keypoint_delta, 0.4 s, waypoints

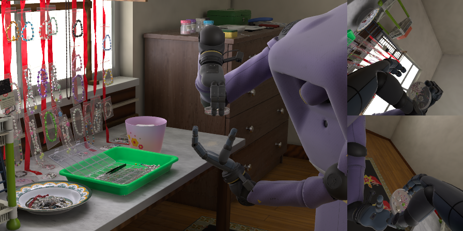R 121 328 1491, 1 100 -3, -5 -3 -100, 60, tips 17 3 106, 26 79 107, 7 79 107. L 115 395 1489, -1 -100 1, 100 -1 -6, 83, tips 17 11 104, 26 -92 107, 7 -92 107. Camera 1043, 0 23 97, 100 -2 0

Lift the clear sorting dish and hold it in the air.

R500500500499500486501500515t500511501i500493500m500496500 L500500500
